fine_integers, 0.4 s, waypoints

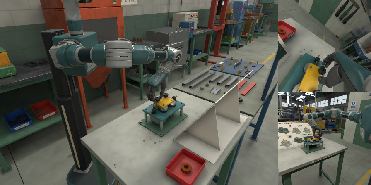R 503 -113 143, -1 1 -100, -66 -75 0, 37, tips 15 21 125, 24 73 125, 6 72 125, -10 40 66, -22 39 59. Base. Camera 584 -860 566, -20 86 -46, 98 21 -3
50315,-11313,14267,-29405,11007,160,3670,1529,2080,12482,2380,7271,12525,618,7230,12531,-953,4000,6600,-2159,3880,5939,0,0,0

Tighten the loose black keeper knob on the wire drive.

50471,-11480,14217,-29558,10516,118,3709,1536,2040,12499,2381,7307,12533,616,7273,12488,-957,3999,6605,-2141,3882,5949,7,-8,-5
